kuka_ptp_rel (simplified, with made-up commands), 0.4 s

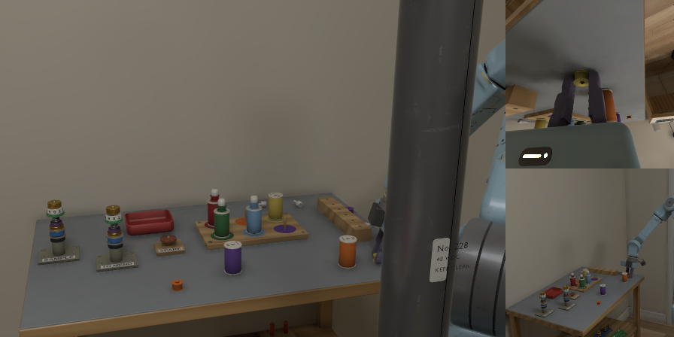R joints 49 52 42 110 -43 36 -74, 532 -112 815, 7 25 -96, -96 27 0, 19. Torso joints 496. Base. Camera -416 413 1297, 92 -27 -28, -28 -96 0

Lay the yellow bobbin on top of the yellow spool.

PTP_REL {A1 0.04, A2 -0.62, A3 0.58, A4 -0.22, A5 0.36, A6 0.91, A7 -0.31}
GRIP(15.7)
